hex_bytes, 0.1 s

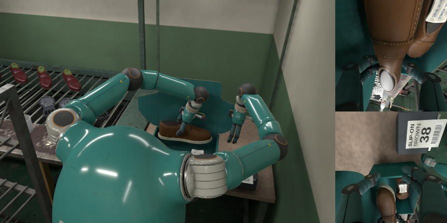R 304 813 1050, -13 99 1, -21 -2 -98, 47, tips 0 -33 146, 12 32 147, -12 32 147. L 67 823 1118, -33 92 22, -16 18 -97, 45, tips 0 31 145, 12 -31 147, -12 -30 146. Base. Camera 1756, 1 55 84, 100 -1 0

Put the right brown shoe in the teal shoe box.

8008008008008008009FE8008008008008008008008008008458198C37F68007FEC36800800800800800800800800800800800800
